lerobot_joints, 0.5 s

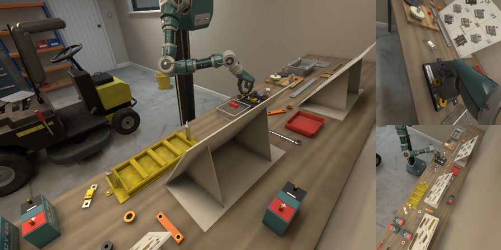R joints 18 30 -40 104 36 -61 -3, 482 -36 42, 0 0 -100, 72 70 0, 10, tips 15 30 124, 15 65 125, 6 45 62, -10 43 56, -22 42 51. Torso joints 810. Base. Camera 958 -869 488, -63 51 -58, 67 74 -8
{"j1.pos": 18.4, "j2.pos": 29.5, "j3.pos": -39.7, "j4.pos": 103.9, "j5.pos": 36.2, "j6.pos": -61.4, "j7.pos": -2.8, "grip.pos": 11, "thumb_x.pos": 15.0, "thumb_y.pos": 30.1, "thumb_z.pos": 123.5, "index_x.pos": 15.1, "index_y.pos": 65.4, "index_z.pos": 124.7, "middle_x.pos": 6.2, "middle_y.pos": 45.5, "middle_z.pos": 62.5, "ring_x.pos": -10.3, "ring_y.pos": 42.9, "ring_z.pos": 55.7, "little_x.pos": -22.0, "little_y.pos": 41.8, "little_z.pos": 51.0, "t1.pos": 810.2, "forward.pos": 0.0, "left.pos": 0.0, "turn_left.pos": 0.0}

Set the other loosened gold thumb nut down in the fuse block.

{"j1.pos": 18.1, "j2.pos": 29.4, "j3.pos": -39.9, "j4.pos": 103.4, "j5.pos": 36.0, "j6.pos": -60.7, "j7.pos": -3.1, "grip.pos": 0, "thumb_x.pos": 15.4, "thumb_y.pos": 44.1, "thumb_z.pos": 119.5, "index_x.pos": 17.4, "index_y.pos": 50.5, "index_z.pos": 120.3, "middle_x.pos": 6.3, "middle_y.pos": 45.6, "middle_z.pos": 62.6, "ring_x.pos": -10.6, "ring_y.pos": 43.3, "ring_z.pos": 55.4, "little_x.pos": -21.4, "little_y.pos": 41.2, "little_z.pos": 51.3, "t1.pos": 810.2, "forward.pos": -0.1, "left.pos": 0.1, "turn_left.pos": 0.0}
